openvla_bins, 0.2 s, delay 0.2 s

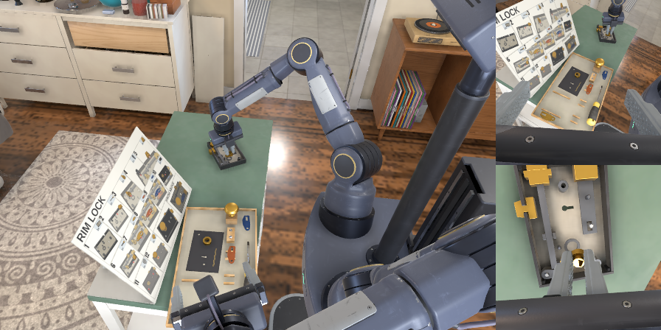R -69 -55 1348, 9 55 83, 91 -38 15, 12. L -57 195 598, -23 -22 95, 94 -29 17, 110. Base. Camera 948, 3 -72 -69

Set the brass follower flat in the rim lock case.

127 128 132 110 112 113 1 128 128 128 128 128 128 255 128 128 128
